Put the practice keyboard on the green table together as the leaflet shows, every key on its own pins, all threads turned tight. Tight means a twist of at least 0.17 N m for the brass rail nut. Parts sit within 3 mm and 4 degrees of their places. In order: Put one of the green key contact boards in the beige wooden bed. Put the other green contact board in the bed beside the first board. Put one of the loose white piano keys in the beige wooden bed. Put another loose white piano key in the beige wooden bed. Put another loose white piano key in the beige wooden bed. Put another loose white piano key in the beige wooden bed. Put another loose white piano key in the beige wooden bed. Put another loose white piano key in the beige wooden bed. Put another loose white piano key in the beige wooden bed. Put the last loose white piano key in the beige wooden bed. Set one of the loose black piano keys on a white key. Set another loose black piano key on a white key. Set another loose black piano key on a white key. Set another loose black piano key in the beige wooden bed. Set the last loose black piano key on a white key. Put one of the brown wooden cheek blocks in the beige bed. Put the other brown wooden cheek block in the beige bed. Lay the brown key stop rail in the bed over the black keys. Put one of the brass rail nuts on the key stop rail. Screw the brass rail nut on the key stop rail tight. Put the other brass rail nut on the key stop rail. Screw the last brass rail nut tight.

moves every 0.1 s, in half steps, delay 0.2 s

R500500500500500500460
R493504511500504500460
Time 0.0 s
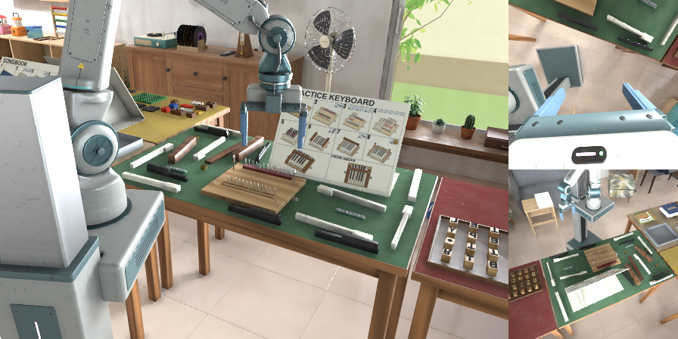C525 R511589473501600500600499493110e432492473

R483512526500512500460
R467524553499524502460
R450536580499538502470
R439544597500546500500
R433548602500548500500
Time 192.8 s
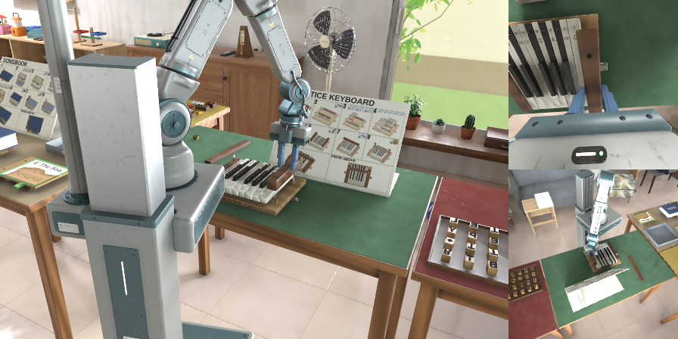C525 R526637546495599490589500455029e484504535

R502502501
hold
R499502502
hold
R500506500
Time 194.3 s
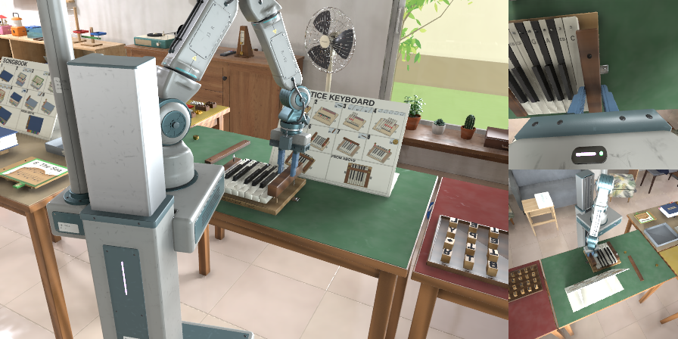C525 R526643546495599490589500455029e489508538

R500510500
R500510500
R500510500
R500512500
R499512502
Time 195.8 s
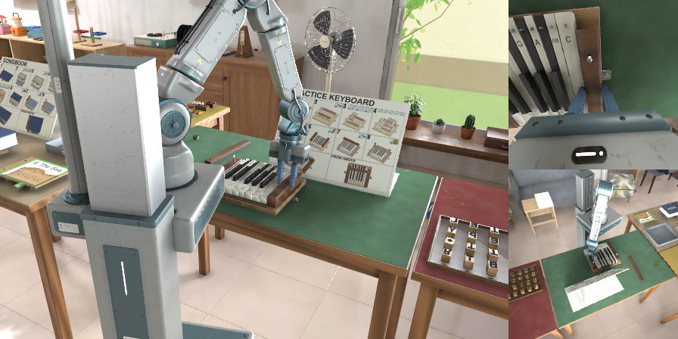C525 R526651546495599490589500455029e494513541

R500500500500500500506
R500496500502500499500
R500482506512500493500
R494468521520500489500
R477466556515502492500
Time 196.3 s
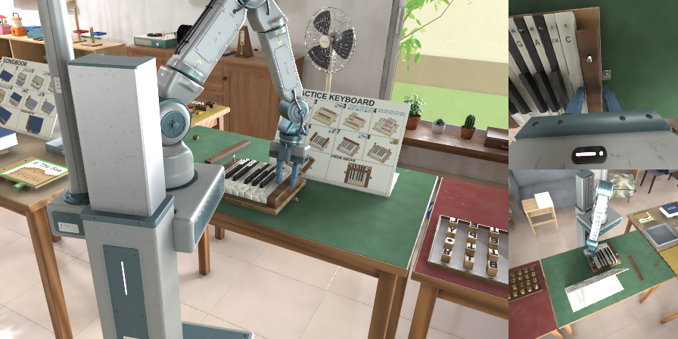C525 R526650546496600491589500455035e493511538

R457476590505504497500
R446488614500504500500
R442494617500504500500
R436498613500504500500
R431500612502504501500
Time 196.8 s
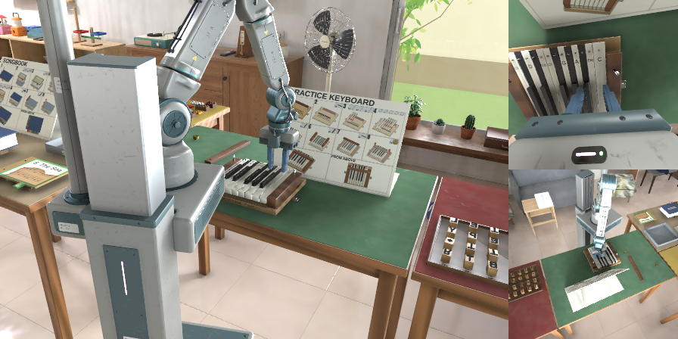C525 R517644565500600500588499452035e481508545

R425502608502504501500
R420500603500504500500
R415500599500504500500
R409500593500504500500
R406500587500504500500
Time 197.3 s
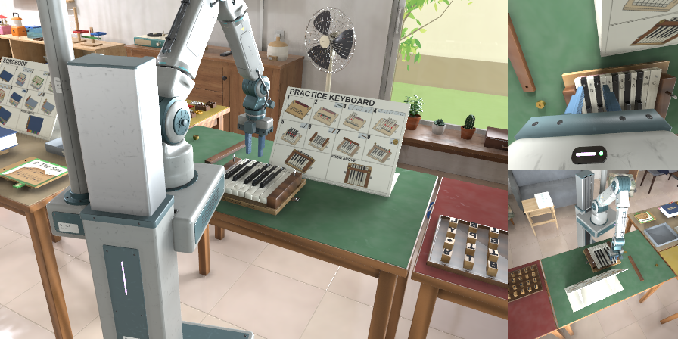C525 R497644593500600500586499449035e466511559

R405502582502504501500
R412506574502504501500
R425512563
R451522543500502500500
R473528522
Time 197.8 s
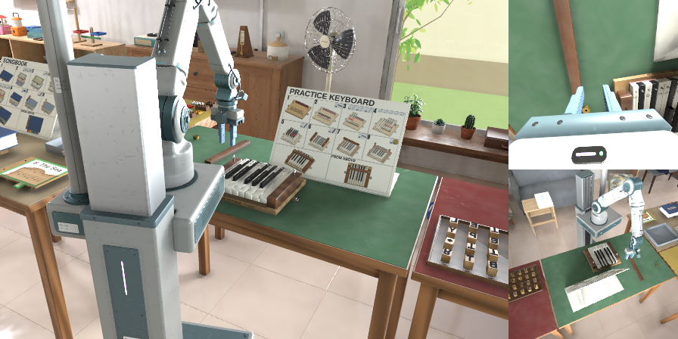C525 R473645614500600500584500446035e451516568

R490518508
R498506501
hold
hold
hold
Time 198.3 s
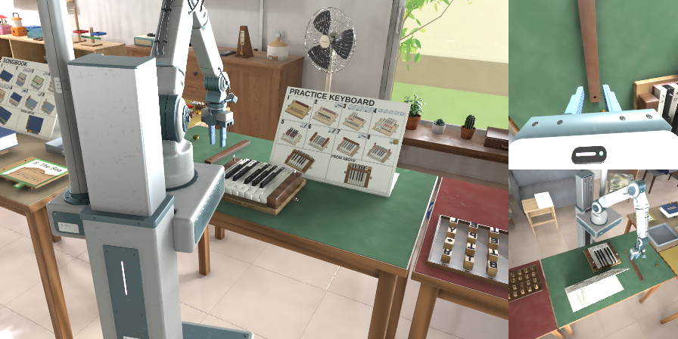C525 R468649618500600500584500445035e449519571

hold
hold
R515508521500500500507
R530516543
R543530561
R544538566
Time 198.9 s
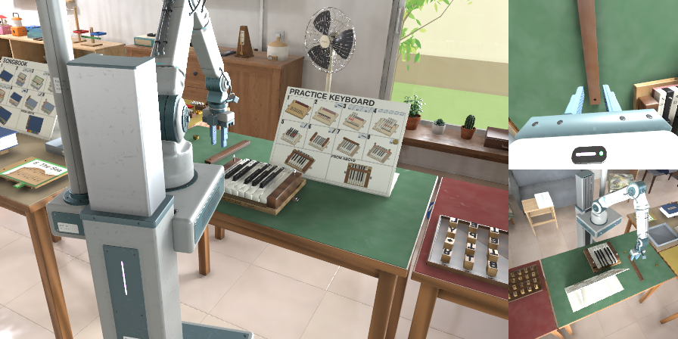C525 R472652624500600500584500445035e451522574

R533546546
R517544523
R505528505
hold
hold
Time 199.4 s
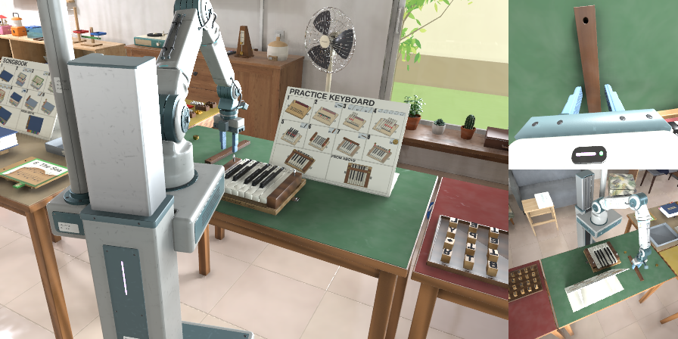C525 R477661632500600499584500445042e456533582

R500500500
hold
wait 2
R500500500500500500460
R500500500500500500460
R500500500500500500472
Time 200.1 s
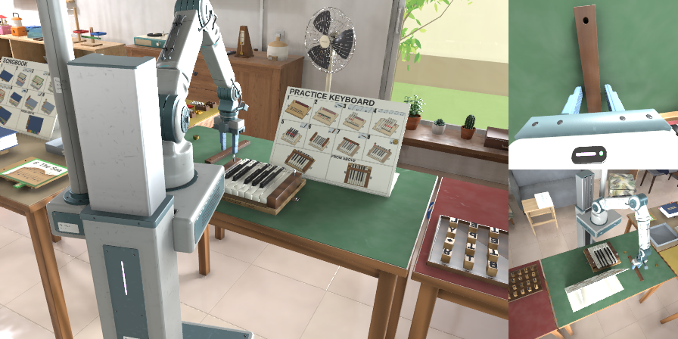C525 R477661633500600500584500445028e456533582

hold
R500488500
R500466500
R498432491500506500500
R497398479500512500500
R496390453500526500500
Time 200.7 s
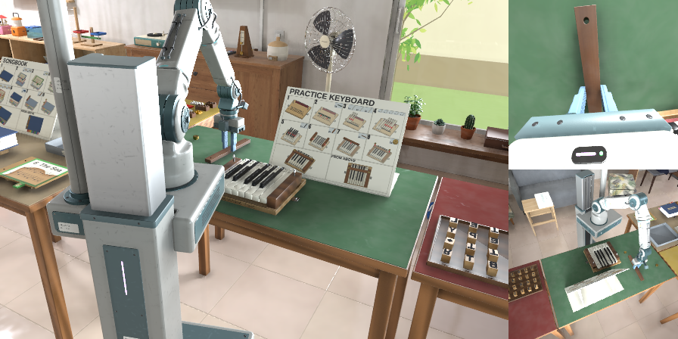C525 R477657632500600500584500445027e455529579

R495408418500544500500
R497440389500560500500
R501472372498570501500
R517494368498578501500e486458444
R541502372498582499500
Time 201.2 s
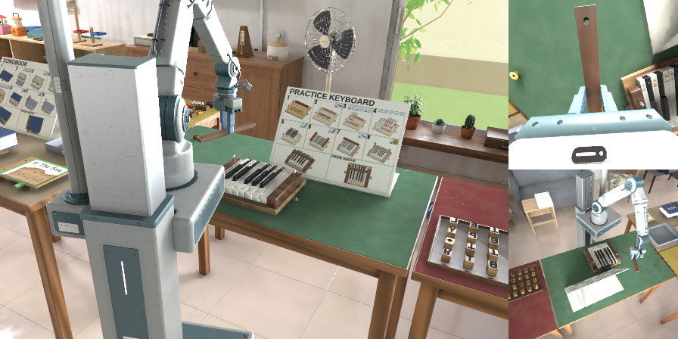C525 R477635614500600501559501419027e449509560

R567500383498584499500
R590500398500582500500
R600502415500576500500
R600506430498568499500
R583514446498552499500
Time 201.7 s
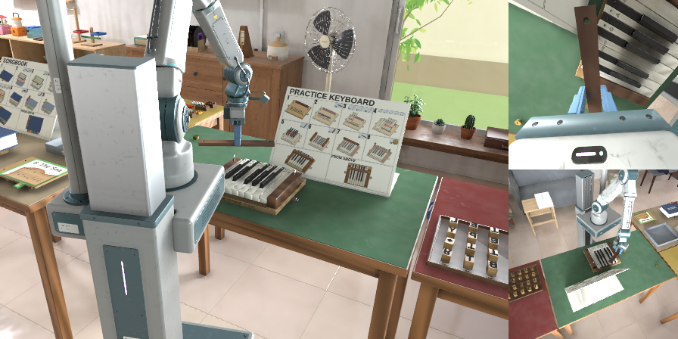C525 R493635584500600501489501401027e455504552

R555526465498534499500
R527528483500518500500
R510522494
R504510499501500498500
R500504500
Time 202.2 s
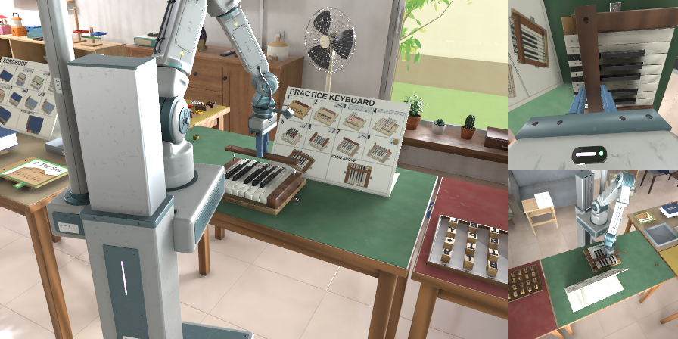C525 R508640574499600500456500410027e464508556

hold
hold
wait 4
R501500498
R503500497500502500500
R505502495500504500500
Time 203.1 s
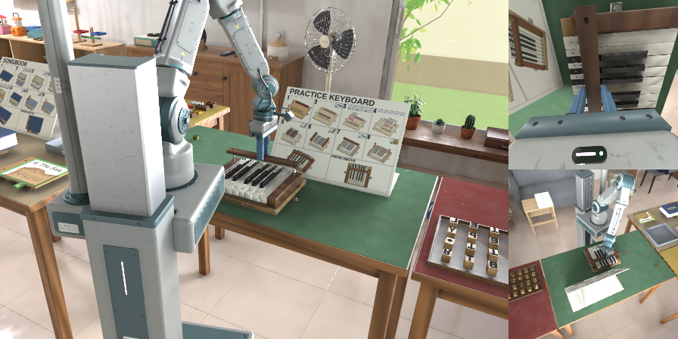C525 R508641573500600500456500410027e464508556

R505504495500504500500
R503508497
R501510498
R501510498
R500510500
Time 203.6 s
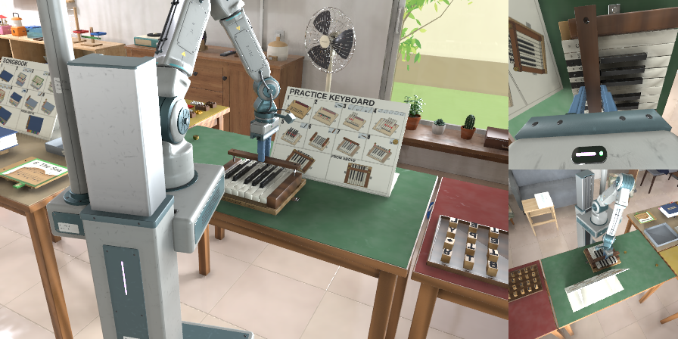C525 R509642573500600500454500411027e465509557

R500510500
R500510500
R500510500
R500510500
R500510500
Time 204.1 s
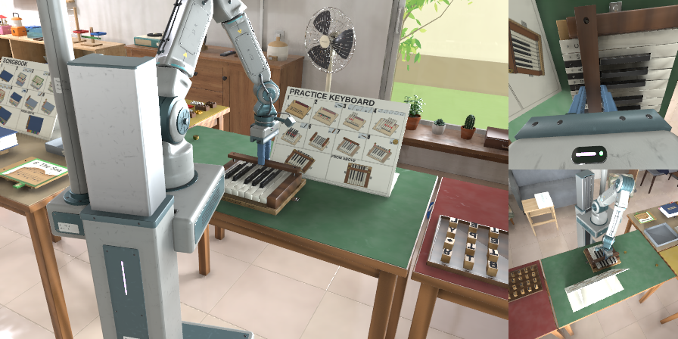C525 R509645573500600500454500411027e467511558

R500510500
R500510500
R500510500
R500508500
hold
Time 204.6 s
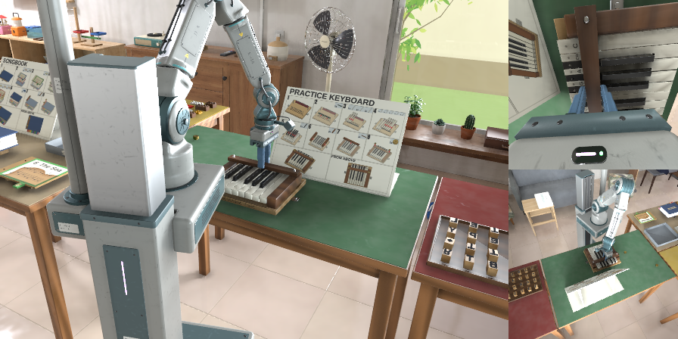C525 R509648573500600500454500411027e469512559

hold
hold
R500500500500500500510
R500500500500500500507
hold
hold
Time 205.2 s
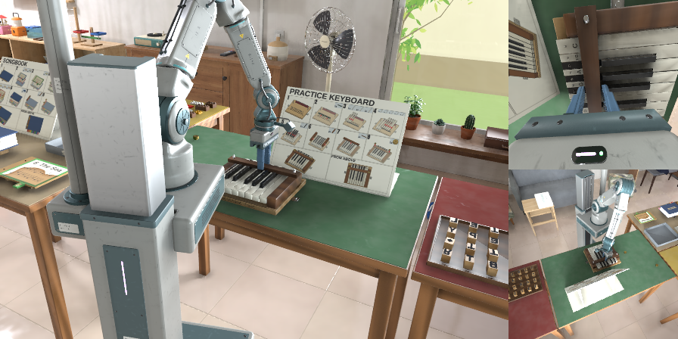C525 R509648573500600500454500411034e469512560

R499494502
R497484505500498500500
R484480527500490500500
R465486559500476500500
R449494590500464500500
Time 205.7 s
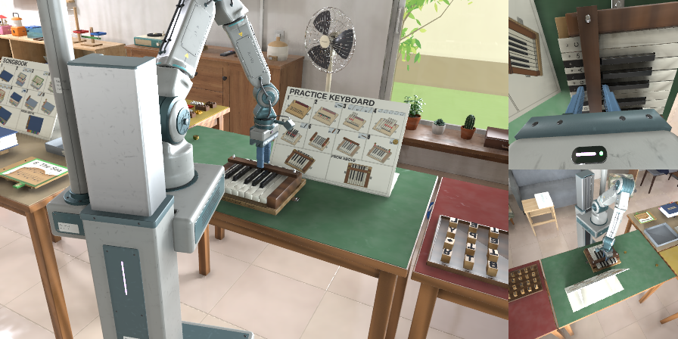C525 R507646576500600500459500409034e467511559

R438498608500456500500
R434498613500454500500
R434500615500454500500
R434500615500454500500
R434500615500454500500
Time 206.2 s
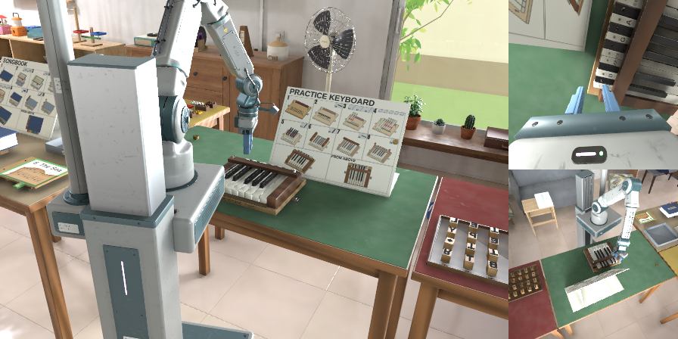C525 R492645601500600500493500400034e454515567

R434500613502454501500
R434500615501454502500
R434500613500454500500
R434500615500454500500
R434500615502454501500
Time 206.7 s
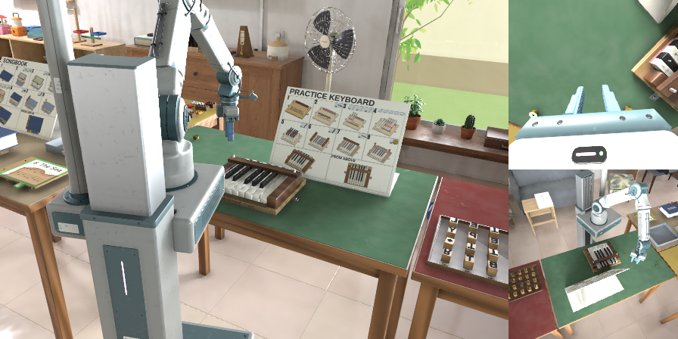C525 R475645631500600499534499406034e445524576

R436500613502454501500
R437502609502456501500
R436504605500458500500
R442506598500460500500
R449510590502464501500
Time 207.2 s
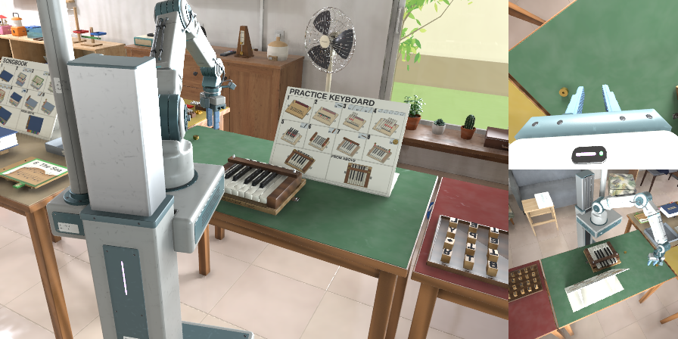C525 R457645659500600499568499427034e440540587

R460516570502472501500
R476526543502482501500
R490526522
R498514508
hold
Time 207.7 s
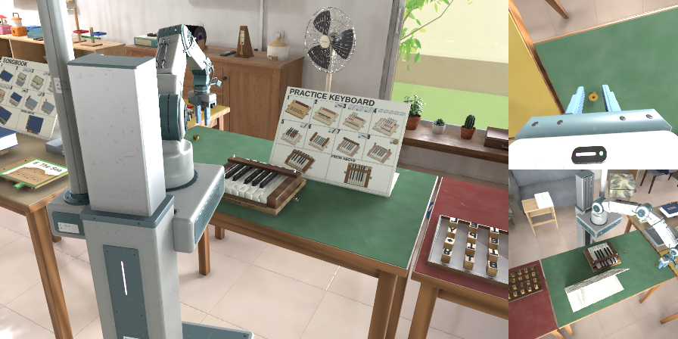C525 R448650675500600500582500443034e439557594

hold
hold
R500500500500498500500
hold
hold
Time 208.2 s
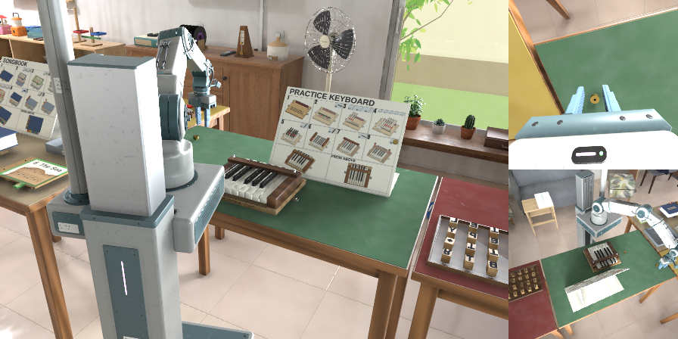C525 R448650675500600500583500444034e439557594

R490508485500502500504
R479516470
R470528457500500500500
R470540457e472480490
R481546470e480500499
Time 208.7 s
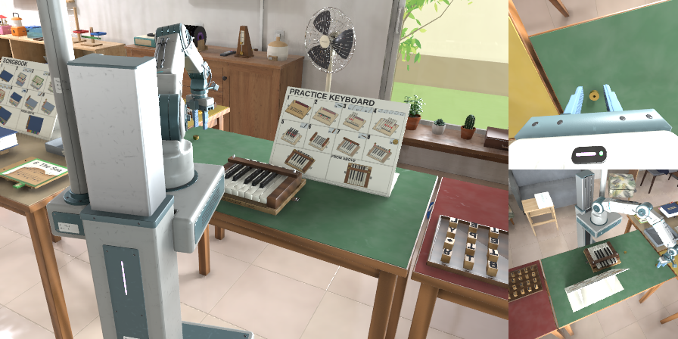C525 R444654669500600500582500443038e437553592

R493540488e491514504
R499524498
hold
hold
hold
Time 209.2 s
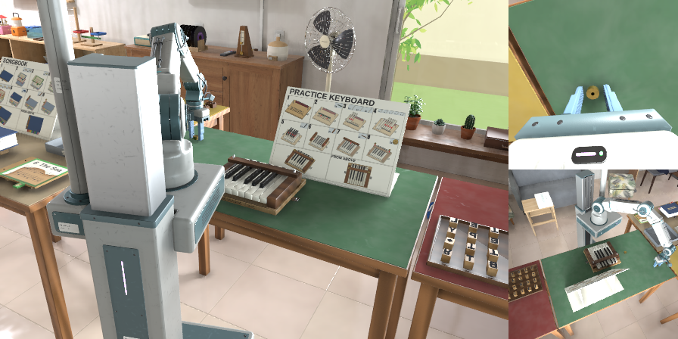C525 R442662665500600500583500444038e434554593

R502500501500500500462
hold
hold
hold
hold
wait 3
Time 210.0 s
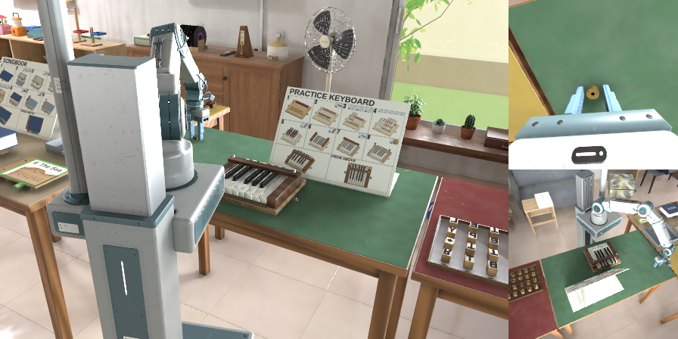C525 R442662665500600500583500444023e434554593

R500496500
R500478500
R501454498500498500500
R505420489500490500500
R513394476500480500500
R525388453499458502500
